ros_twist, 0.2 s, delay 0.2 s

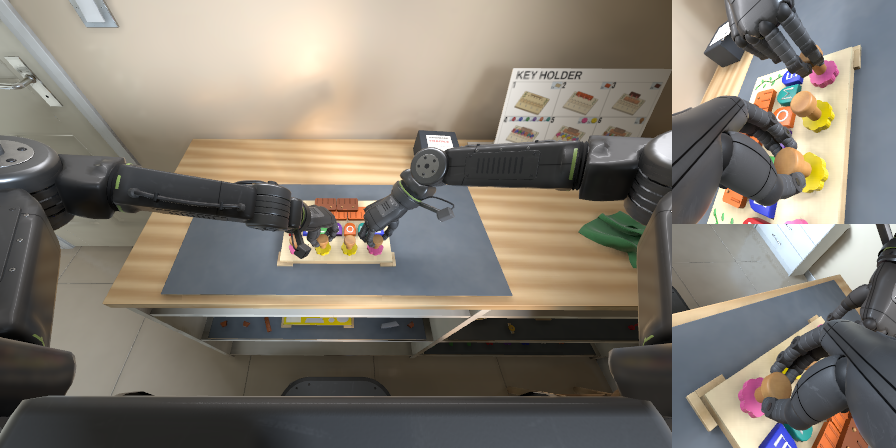R 444 -97 70, 0 -1 -100, -33 94 -1, 20, tips 13 23 104, 20 55 105, 5 56 105, -8 36 47, -18 35 43. L 442 32 69, -1 2 -100, -65 76 2, 20, tips 12 -24 104, 20 -56 105, 5 -57 105, -9 -36 47, -18 -35 43. Base. Head 0 54. Camera 127 0 567, 59 0 -81, 0 -100 0

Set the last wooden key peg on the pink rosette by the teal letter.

right_twist: {linear: {x: 0.001, y: -0.002, z: 0.002}, angular: {x: 0.01, y: 0.01, z: -0.66}}
right_gripper: {position: 0.005}
right_thumb: {thumb_x: 0.000, thumb_y: 0.000, thumb_z: 0.000}
right_index: {index_x: 0.000, index_y: 0.000, index_z: 0.000}
right_middle: {middle_x: 0.000, middle_y: 0.000, middle_z: 0.000}
right_ring: {ring_x: 0.000, ring_y: 0.000, ring_z: 0.000}
right_little: {little_x: 0.000, little_y: 0.000, little_z: 0.000}
left_twist: {linear: {x: -0.003, y: 0.000, z: 0.001}, angular: {x: -0.02, y: 0.01, z: -0.63}}
left_gripper: {position: 0.005}
left_thumb: {thumb_x: 0.000, thumb_y: 0.000, thumb_z: 0.000}
left_index: {index_x: 0.000, index_y: 0.000, index_z: 0.000}
left_middle: {middle_x: 0.000, middle_y: 0.000, middle_z: 0.000}
left_ring: {ring_x: 0.000, ring_y: 0.000, ring_z: 0.000}
left_little: {little_x: 0.000, little_y: 0.000, little_z: 0.000}
cmd_vel: {linear: {x: 0.000, y: 0.000}, angular: {z: 0.00}}
head: {pan: 0.00, tilt: 0.00}
